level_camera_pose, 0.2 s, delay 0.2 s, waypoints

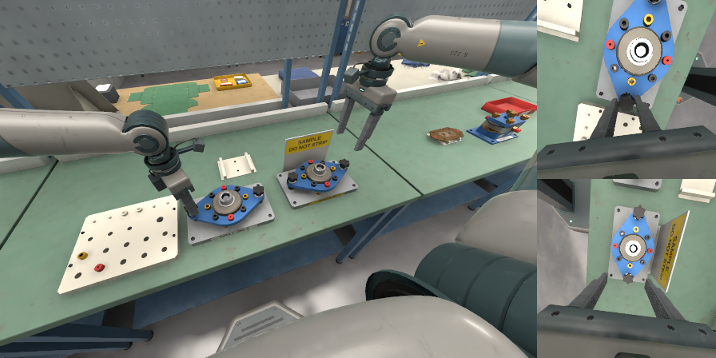R 260 337 482, 0 100 0, -32 0 95, 84. L -238 460 303, 0 100 0, 67 0 -74, 38. Base. Camera 530, 0 74 67, 100 0 0
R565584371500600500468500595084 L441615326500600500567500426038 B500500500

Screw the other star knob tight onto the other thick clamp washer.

R565584371500600500467500594084 L441615326500600500559500419055
